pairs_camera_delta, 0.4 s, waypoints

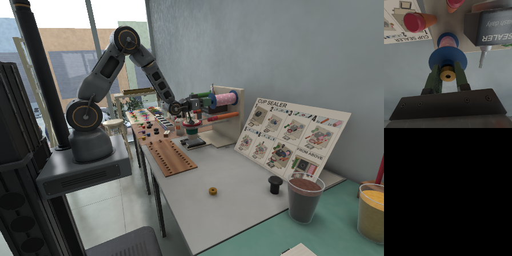R 80 -138 949, 91 -19 37, -40 -18 90, 28. Base. Camera 452, -7 -95 -32

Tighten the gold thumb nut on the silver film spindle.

position x=-1 y=+0 z=-1 rotation rx=-1.0 ry=+0.2 rz=-0.3 grip=+15 | base forward=+0 left=+0 turn_left=+0.0
